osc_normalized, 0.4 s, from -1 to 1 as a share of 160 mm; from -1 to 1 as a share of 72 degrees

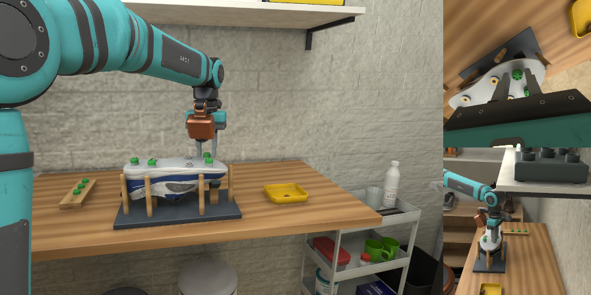R 690 -158 165, 0 0 -100, -3 -100 0, 32. Camera -71 -269 398, 96 8 -27, 9 -100 1

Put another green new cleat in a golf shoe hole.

[-0.002, 0.018, 0.108, 0.000, 0.001, 0.035, 0.42]
